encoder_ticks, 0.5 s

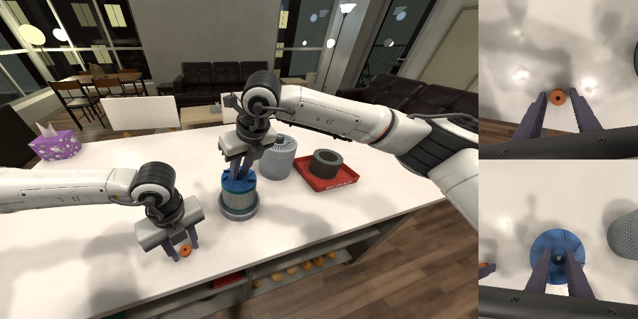R joints 92 24 -78 98 -100 91 50, 507 -38 148, 28 12 -95, 40 -92 0, 26. L joints 90 37 -99 121 -95 83 114, 360 122 14, 0 1 -100, 50 -86 -1, 44. Torso joints 373. Base. Head -5 38. Camera 156 -8 475, 78 -7 -62, -9 -100 0
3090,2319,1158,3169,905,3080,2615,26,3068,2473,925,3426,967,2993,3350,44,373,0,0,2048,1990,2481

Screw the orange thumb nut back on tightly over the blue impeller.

3092,2319,1160,3169,907,3082,2616,41,3068,2473,925,3426,967,2993,3350,20,373,0,0,2048,1990,2481
